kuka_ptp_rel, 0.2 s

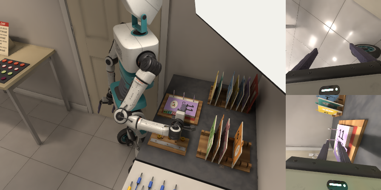R joints -43 12 53 113 -65 90 1, 238 -330 909, 63 74 -24, -16 -18 -97, 31. L joints -24 20 -49 32 36 -16 -72, -181 328 393, -34 0 -94, 94 3 -34, 128. Torso joints 385. Base. Camera -300 -1128 1860, 24 71 -67, 94 -34 -2

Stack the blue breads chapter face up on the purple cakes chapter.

R: PTP_REL {A1 -1.65, A2 1.11, A3 3.28, A4 4.57, A5 2.99, A6 -0.61, A7 4.85}
R: GRIP(18.4)
L: PTP_REL {A1 -0.05, A2 0.03, A3 0.05, A4 0.11, A5 -0.14, A6 -0.05, A7 0.12}
